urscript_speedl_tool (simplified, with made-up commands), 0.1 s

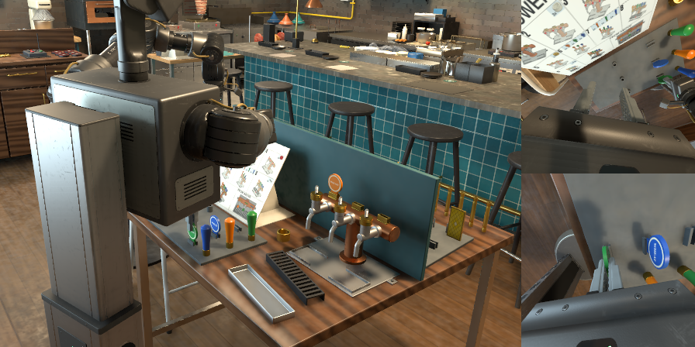R -199 745 1453, 0 100 0, 80 0 60, 5. L -152 506 1728, 0 100 0, -10 0 -99, 44. Base. Camera 817, 1 36 93, 100 -2 0

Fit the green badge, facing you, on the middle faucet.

right: speedl(in_tool([-0.003, 0.003, -0.119, 0.00, 0.00, 0.00]), a=5)
right: rq_move(255)
left: speedl(in_tool([0.000, 0.000, 0.000, 0.00, 0.00, 0.00]), a=5)
left: rq_move(153)
set_base([0.000, 0.000, 0.00])
